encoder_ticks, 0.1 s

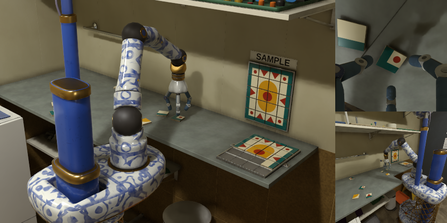R joints -48 33 -34 98 20 56 81, 497 185 51, 0 -1 -100, 27 -96 1, 68, tips 0 -42 146, 36 21 147, -36 21 147. Torso joints 512. Base. Camera -816 -1154 838, 63 67 -39, 73 -68 1
1500,2421,1664,3159,2280,2688,2972,68,0,-42,146,36,21,147,-36,21,147,512,0,0,2048

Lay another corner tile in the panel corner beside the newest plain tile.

1503,2429,1670,3166,2287,2673,2967,68,0,-42,146,36,21,147,-37,21,147,512,0,0,2048
